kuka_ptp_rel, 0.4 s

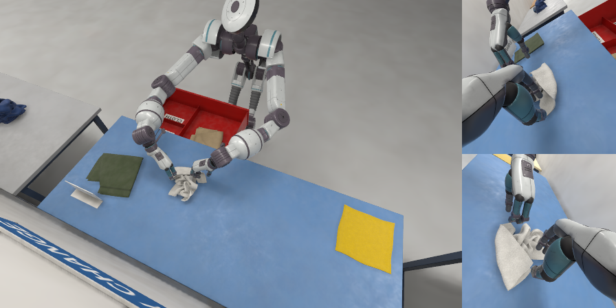R joints 107 23 -58 53 84 -70 -36, 984 -109 908, 0 0 -100, 53 85 0, 44, tips 21 26 153, 30 91 155, 5 91 155. L joints 101 23 -54 62 84 -76 -43, 924 69 877, -1 0 -100, -31 95 0, 31, tips 21 -32 153, 30 -83 154, 6 -84 155. Torso joints 360. Base. Camera 1419 447 2011, -50 -21 -84, -36 93 -2

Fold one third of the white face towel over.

R: PTP_REL {A1 -1.68, A2 0.16, A3 0.66, A4 0.14, A5 0.05, A6 1.63, A7 -0.99}
R: GRIP(44.2)
L: PTP_REL {A1 -1.51, A2 0.50, A3 0.20, A4 0.77, A5 -0.14, A6 2.44, A7 0.58}
L: GRIP(30.7)
